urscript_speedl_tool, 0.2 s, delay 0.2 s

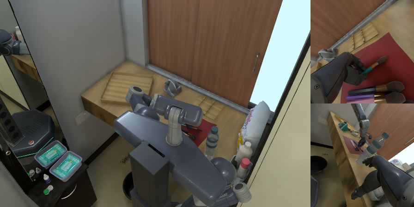R 324 1333 744, -6 95 30, -19 -31 93, 96, tips 15 -12 123, 21 106 124, 4 106 125, -13 107 122, -28 104 102. L 203 1421 1177, 1 100 4, -44 4 -90, 7, tips 15 -34 124, 21 -57 125, 4 -56 125, -13 -53 122, -27 -54 109. Base. Camera 2235, -1 72 70, 100 1 0

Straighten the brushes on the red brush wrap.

speedl(in_tool([0.000, 0.000, 0.000, 0.00, 0.00, 0.00]), a=5) # right
rq_move(0) # right
set_thumb([0.000, 0.000, 0.000]) # right
set_index([0.000, 0.000, 0.000]) # right
set_middle([0.000, 0.000, 0.000]) # right
set_ring([0.000, 0.000, 0.000]) # right
set_little([0.000, 0.000, 0.000]) # right
speedl(in_tool([-0.004, 0.003, -0.045, 0.00, 0.00, 0.00]), a=5) # left
rq_move(255) # left
set_thumb([0.000, 0.000, 0.000]) # left
set_index([0.000, 0.000, 0.000]) # left
set_middle([0.000, 0.000, 0.000]) # left
set_ring([0.000, 0.000, 0.000]) # left
set_little([0.000, 0.000, 0.000]) # left
set_base([0.000, 0.000, 0.00])
